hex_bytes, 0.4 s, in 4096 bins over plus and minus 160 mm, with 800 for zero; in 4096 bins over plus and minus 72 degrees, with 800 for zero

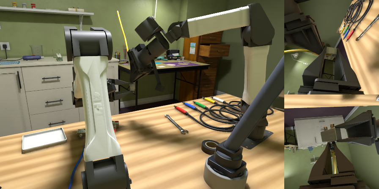R -30 180 738, -62 60 51, -65 -5 -75, 12. L -38 202 708, 85 1 52, 8 99 -15, 27. Camera 363, 1 31 95, 100 -2 0

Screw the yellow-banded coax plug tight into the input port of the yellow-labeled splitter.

7DF82382DA377E694EE177D17F97FA8047E6800C60
